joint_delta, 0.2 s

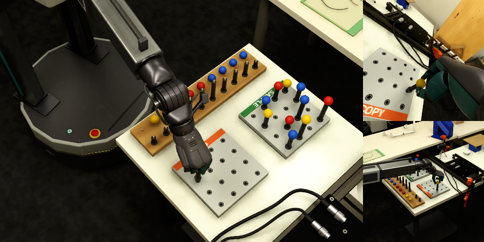R joints 23 84 224 -2 -47 3, 801 -306 117, 0 0 -100, 90 -43 0, 5, tips 15 29 122, 15 65 123, 7 32 70, -7 29 64, -17 31 57. Torso joints 628. Base. Camera 1087 -784 1239, -31 43 -85, 82 57 -1

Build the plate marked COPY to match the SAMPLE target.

R499498501499502501495t501510497i501493499m500500501r500500499l501500501 B500500500
